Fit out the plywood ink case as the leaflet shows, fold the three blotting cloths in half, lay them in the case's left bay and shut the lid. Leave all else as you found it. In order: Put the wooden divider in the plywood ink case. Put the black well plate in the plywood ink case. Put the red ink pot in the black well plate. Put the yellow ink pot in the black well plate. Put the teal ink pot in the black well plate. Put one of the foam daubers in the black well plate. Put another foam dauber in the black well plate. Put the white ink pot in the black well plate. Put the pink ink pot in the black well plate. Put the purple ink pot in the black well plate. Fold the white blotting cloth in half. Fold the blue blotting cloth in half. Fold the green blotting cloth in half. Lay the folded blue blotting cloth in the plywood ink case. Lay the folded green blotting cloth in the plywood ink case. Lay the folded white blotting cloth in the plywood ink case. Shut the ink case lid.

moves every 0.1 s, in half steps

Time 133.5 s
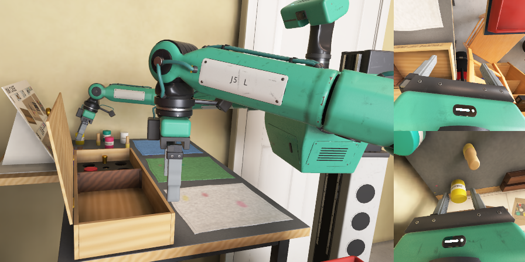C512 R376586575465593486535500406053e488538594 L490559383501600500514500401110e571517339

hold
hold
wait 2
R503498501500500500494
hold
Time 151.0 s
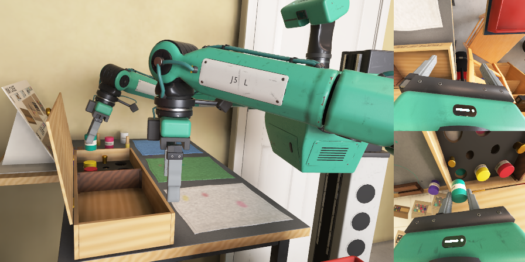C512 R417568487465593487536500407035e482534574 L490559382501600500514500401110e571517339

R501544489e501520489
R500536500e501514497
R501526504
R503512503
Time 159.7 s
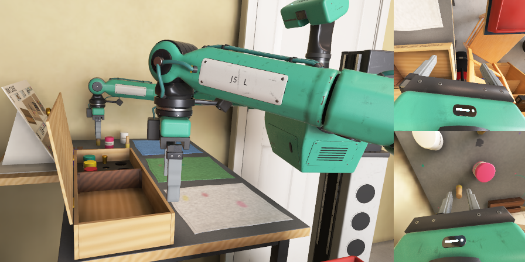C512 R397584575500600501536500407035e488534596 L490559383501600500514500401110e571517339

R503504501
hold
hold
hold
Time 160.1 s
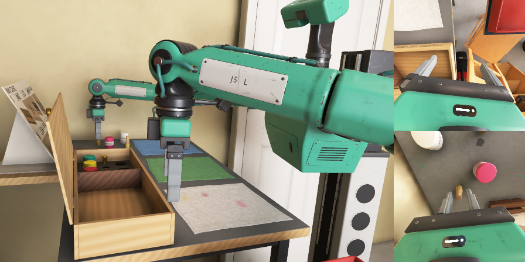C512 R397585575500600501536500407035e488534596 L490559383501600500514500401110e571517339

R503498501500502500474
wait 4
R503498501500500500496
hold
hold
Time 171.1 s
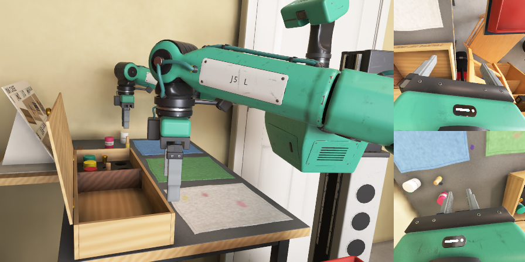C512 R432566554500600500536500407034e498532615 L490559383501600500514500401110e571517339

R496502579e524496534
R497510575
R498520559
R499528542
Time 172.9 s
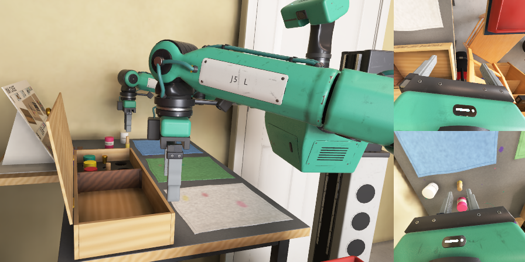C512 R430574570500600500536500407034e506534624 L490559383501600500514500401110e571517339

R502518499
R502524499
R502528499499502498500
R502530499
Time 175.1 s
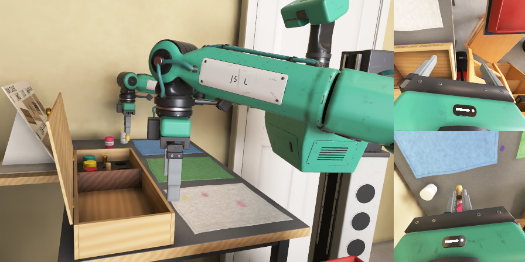C512 R430574570501600500535500406013e505534624 L490559383501600500514500401110e571517339

R503428495
R501440479
R502458461
R502478442
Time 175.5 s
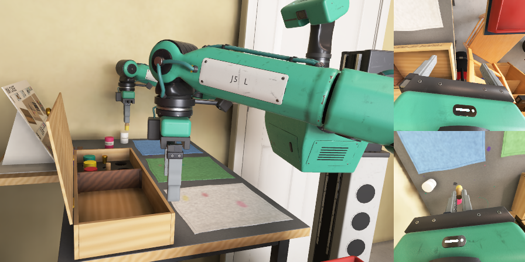C512 R430563564501600500535500406013e502530621 L490559383501600500514500401110e571517339

R504492429
R504498423
R502498422e468498452
R502498422e469496451
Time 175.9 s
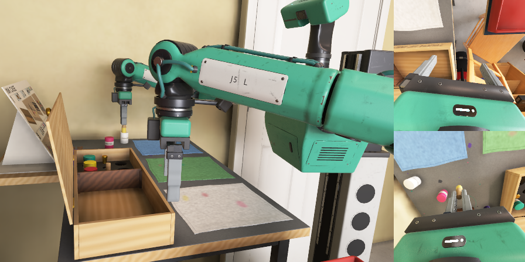C512 R430563548501600500535500407013e496530612 L490559383501600500514500401110e571517339

R502498422e471496450
R504498421
R504498423
R503498423
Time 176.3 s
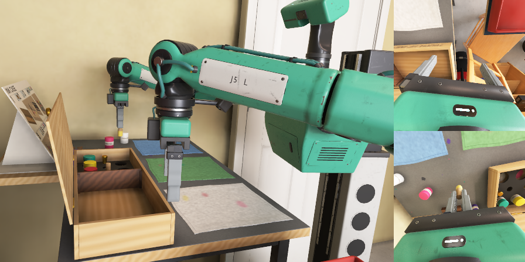C512 R431563531501600500535500406013e491530602 L490559383501600500514500401110e571517339

R503498423
R502498422
R504496421
R503498423
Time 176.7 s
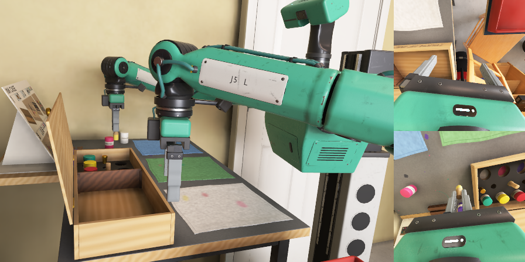C512 R431563514501600500535500406013e486530589 L490559383501600500514500401110e571517339

R503498423e480490433
R503498423
R503496423
R504500423
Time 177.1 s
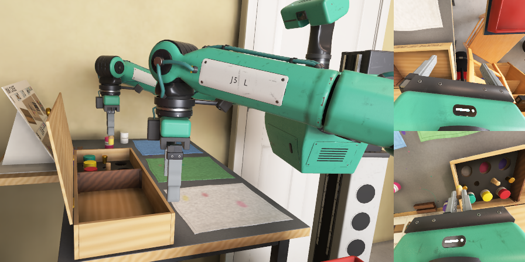C512 R431563497501600500535500406013e482528575 L490559382501600500514500401110e571517339

R505506425
R504520434
R502532447
R502540468
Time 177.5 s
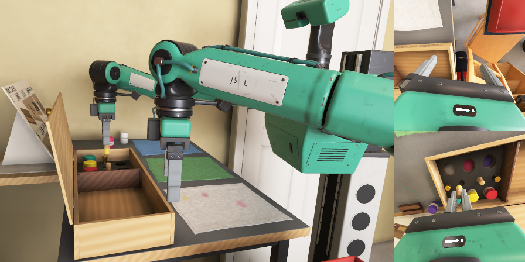C512 R432568484501600500535500406013e481530563 L490559382501600500514500401110e571517339

R502542487
R502536499
R503526503
R503512503
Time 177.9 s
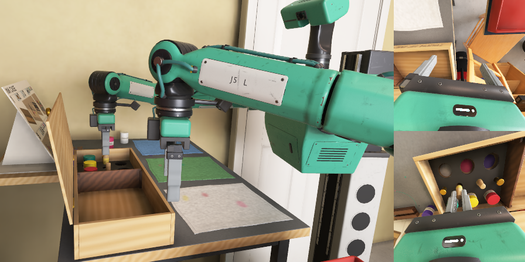C512 R432575483501600500535500406013e481534561 L490559383501600500514500401110e570517339

hold
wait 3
R501498504
Re499490496
R501498504
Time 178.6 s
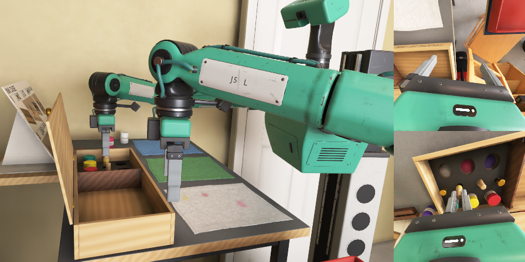C512 R432575483501600500535500406013e481534562 L490559383501600500514500401110e571517339

hold
hold
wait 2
R503502501
R504508501
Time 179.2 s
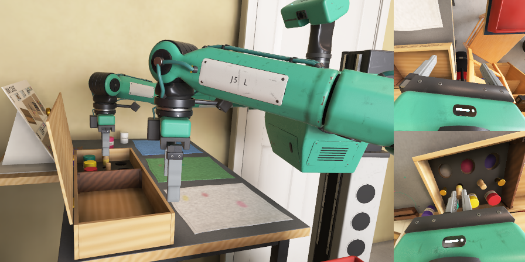C512 R432576483501600500535500406013e481533562 L490559383501600500514500401110e571517339

R504510501
R503510503
R503510503
R503510501
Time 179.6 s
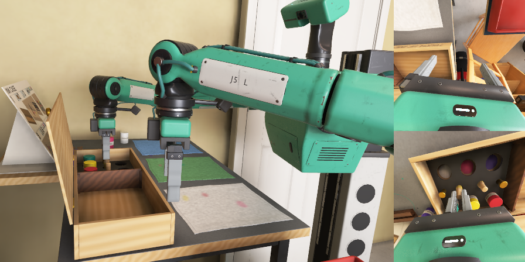C512 R432579483501600500535500406013e481535562 L490559383501600500514500401110e571517339

R503510501
R503510501
R501510504
R501510502
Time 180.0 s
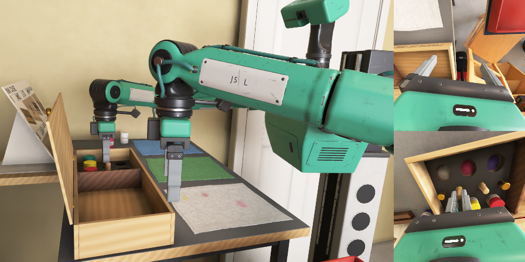C512 R432581483501600500535500406013e482536562 L490559383501600500514500401110e571517339

R501510502
R503510501
R503506503
R503498501
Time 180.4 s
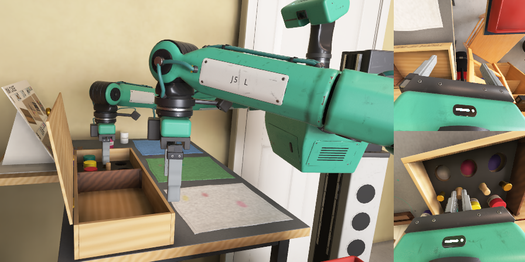C512 R432582483500600500535500406013e482537562 L490559383501600500514500401110e571517339

hold
hold
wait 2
R501498504
R501498504500500500512
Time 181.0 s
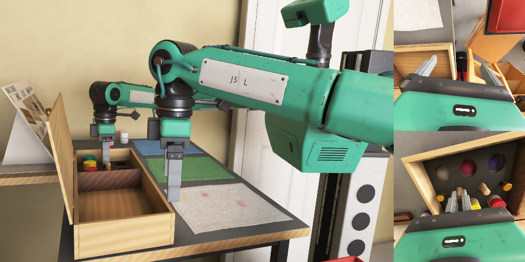C512 R432582483501600500535500406013e482537562 L490559383501600500514500401110e571517339

hold
hold
hold
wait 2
R503484501
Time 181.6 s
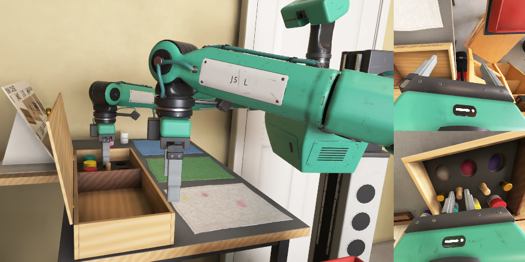C512 R432582483501600500535500406025e482537562 L490559383501600500514500401110e571517339

R503470501
R503452501
R503440503
R502438514
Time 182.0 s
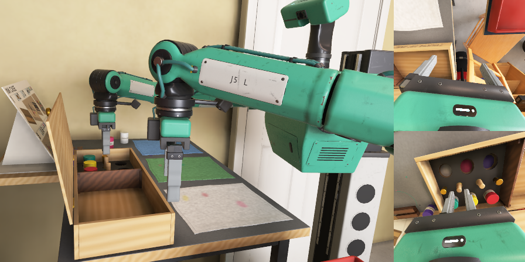C512 R432572483501600500536500407025e481533562 L490559383501600500514500401110e571517339

R500450532500500500504
R497470556
R496486573500500500503
R495496582e508498563
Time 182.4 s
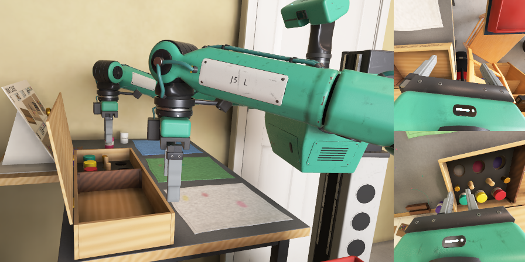C512 R431567495501600500535500407031e482530570 L490559383501600500514500401110e570517339

R495498583500500500503
R495498583
R495500582500498500500
R493498582
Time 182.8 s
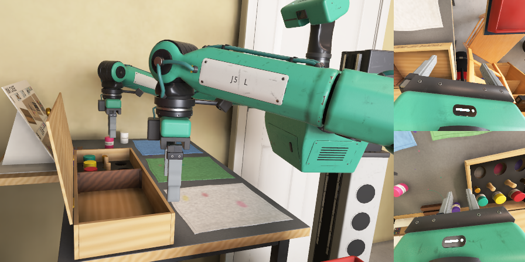C512 R429567512500600500536500407034e484531584 L490559383501600500514500401110e571517339

R494498584500500500505
R495498583
R495498583e519496553
R495498583
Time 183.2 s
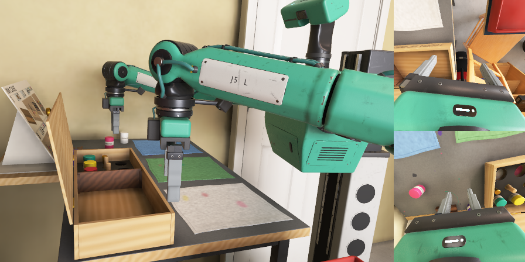C512 R428567529500600500536500407039e488531596 L490559383501600500514500401110e571517339

R495498583500500500505
R495498582
R493498582
R494498584
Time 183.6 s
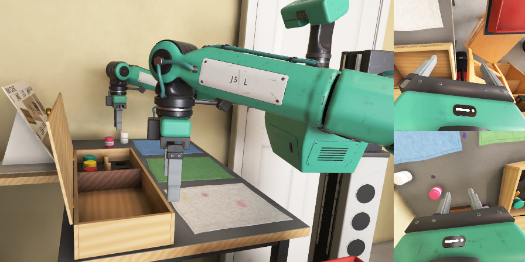C512 R426567546500600500536500407044e493531607 L490559383501600500514500401110e571517339

R495498583501500502505
R495498583e523492539
R495498582
R495498582
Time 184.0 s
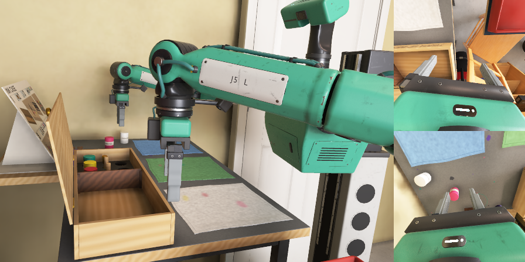C512 R424566564499600500536500407049e499530616 L490559383501600500514500401110e571517339

R495498582500500500505
R495498582
R495498582
R496504579
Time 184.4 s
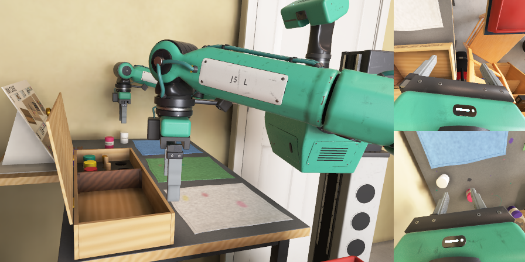C512 R423566581500600500536500407054e504530623 L490559383501600500514500401110e571517339

R495512575
R496522558e513500515
R498528540500500500503
R499526523
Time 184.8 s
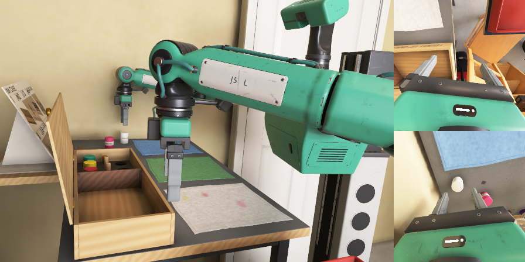C512 R421572592500600500536500407057e507531627 L490559383501600500514500401110e570518339

R501520515
R501512508
hold
hold
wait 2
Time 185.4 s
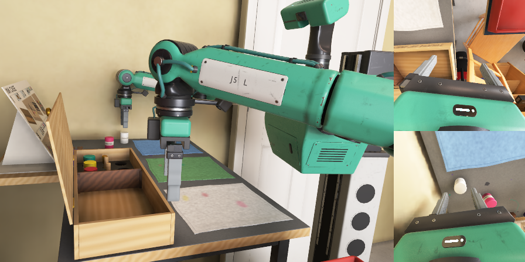C512 R421574593500600500536500407057e508532627 L490559383501600500514500401110e570518339

hold
hold
hold
R503498497
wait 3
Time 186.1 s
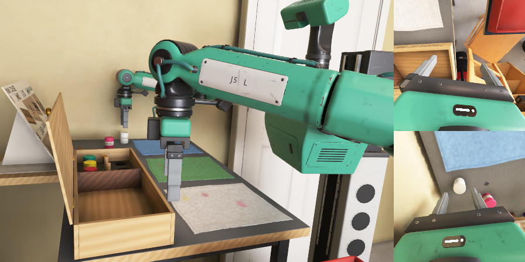C512 R421574593500600500536500407057e508532627 L490559383501600500514500401110e570518339

R503504501
R503510501
R502518499
R502524499
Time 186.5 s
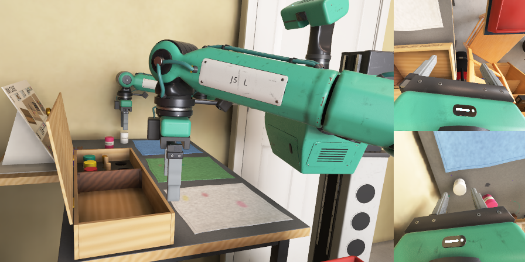C512 R421577593500600500536500407057e508533627 L490559383501600500514500401110e570518339

R500530500
R500532500
R502530499
R502524499
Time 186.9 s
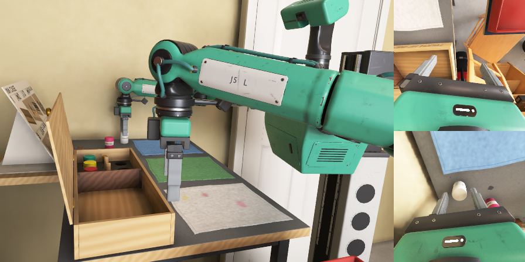C512 R421584593500600500536500407057e508536627 L490559383501600500514500401110e570518339

R503516501
R503510501
hold
R502500499
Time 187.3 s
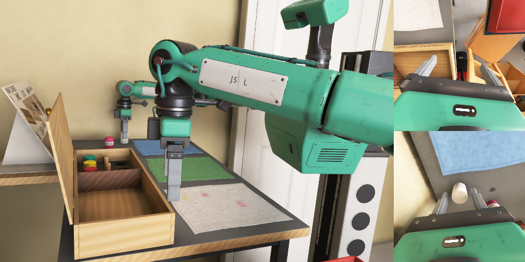C512 R421586593500600500536500407057e509537627 L490559383501600500514500401110e570518339

hold
hold
R502498499500502500473
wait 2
R503498501
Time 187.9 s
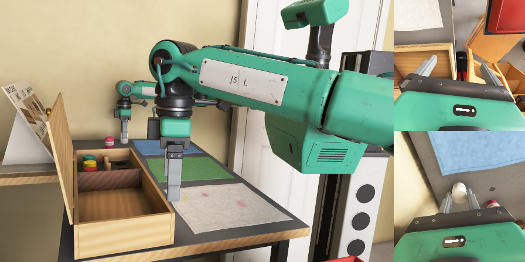C512 R421586592500600500535500406035e508537627 L490559383501600500514500401110e570518339

hold
R503498501501500502494
hold
hold
hold
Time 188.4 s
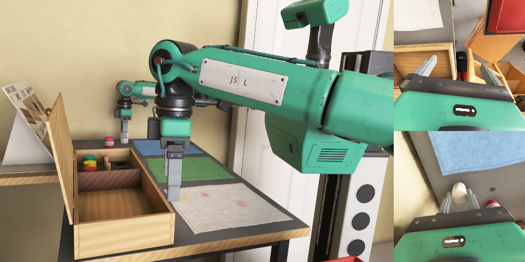C512 R421586593499600500535500406035e509537627 L490559383501600500514500401110e570518339

R502484499
R502470499
R502450499
R502436499
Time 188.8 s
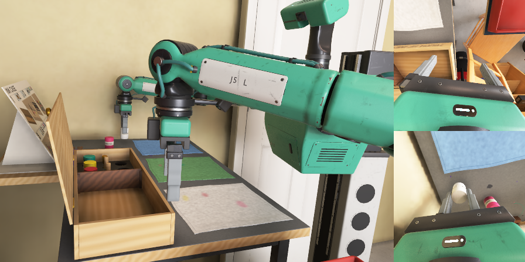C512 R421579593499600500535500406035e509535627 L490559383501600500514500401110e570518339

R501426497
R502426493e488470489
R507442477e485474486
R511460456e484484484
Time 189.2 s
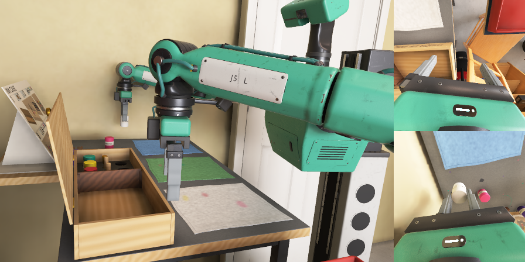C512 R422566589499600500535500406035e507530626 L490559383501600500514500401110e571516339

R515482436e481494481
R517492423
R518494419
R518496419499498498500
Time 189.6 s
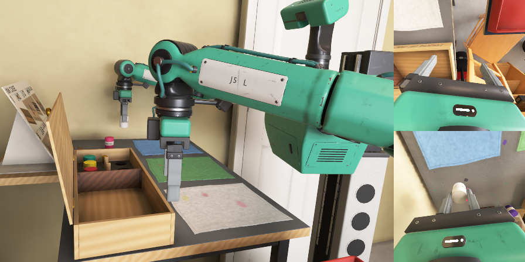C512 R425564573499600500535501406035e504529623 L490559383501600500514500401110e570518339

R518498420
R518498420500500500500
R518498420
R518498419
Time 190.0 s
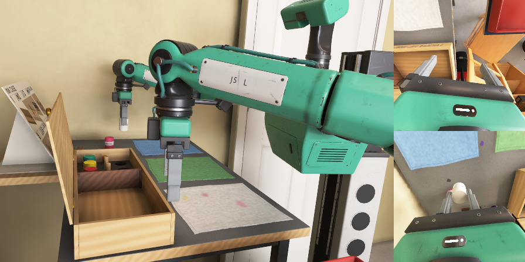C512 R428564556499600501536501407035e499530616 L490559383501600500514500401110e570518339

R518498420e475498462
R518496420e474498458
R518496420e473500454
R518498420e474504454
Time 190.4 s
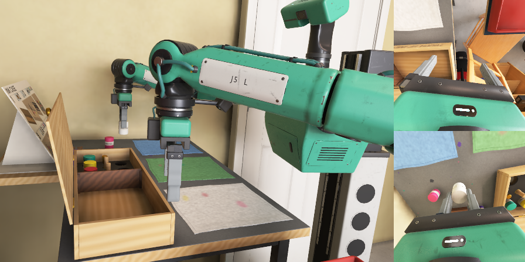C512 R432564539500600501536501407035e494530608 L490559383501600500514500401110e571517339

R518496420e473500450
R518496420e475500449
R518498420e477502449
R517496421e475496443
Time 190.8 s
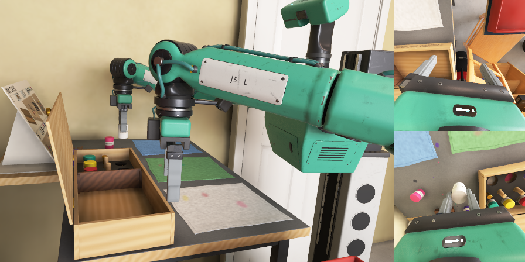C512 R436564522500600500536501407035e489530598 L490559383501600500514500401110e571517339

R517496421
R518498420e479488442
R518500419e482476443
R518504420e483482440
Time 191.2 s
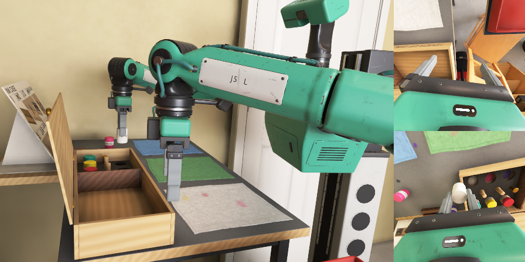C512 R439564505500600501536501407035e485527586 L490559383501600500514500401110e571517339

R515518430498498501500e487504447
R509532444e489514453
R507542468
R505546488
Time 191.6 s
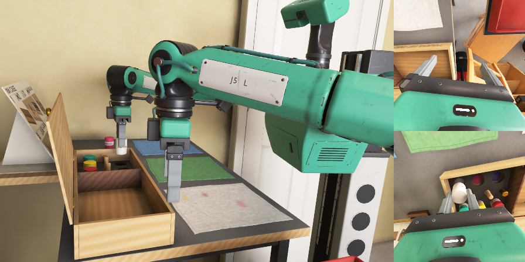C512 R441571494500600500536500407035e483529578 L490559382501600500514500401110e571517339

R502538499
R503526501
R503512501
hold
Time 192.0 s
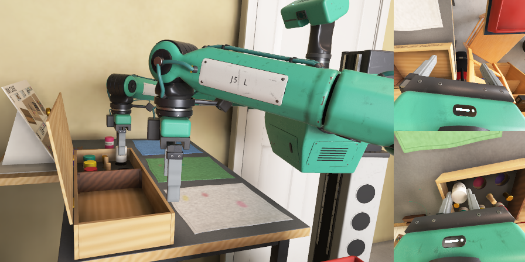C512 R441576494499600500537500407035e483532578 L490559383501600500514500401110e571517339

hold
R501498504
hold
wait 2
R501498504
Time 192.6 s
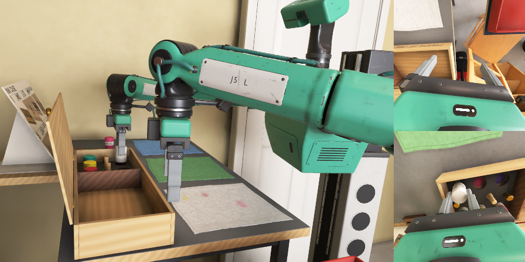C512 R441576494499600500537500407035e483532578 L490559383501600500514500401110e571517339

hold
hold
hold
R503500503
R505504503
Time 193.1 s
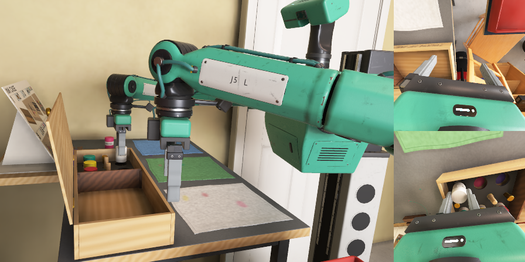C512 R441577495499600500537500407035e483533578 L490559383501600500514500401110e571517339

R504508501
R503510501
R503510501
R503510503
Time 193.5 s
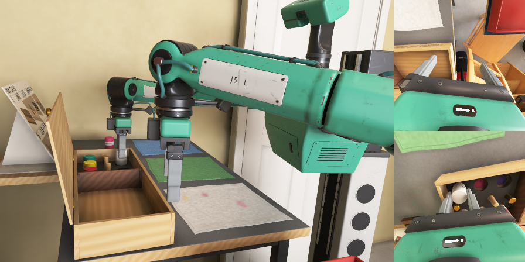C512 R441579495499600500537500407035e483534578 L490559383501600500514500401110e571517339

R503510503
R501510502
R501510502
R503510501
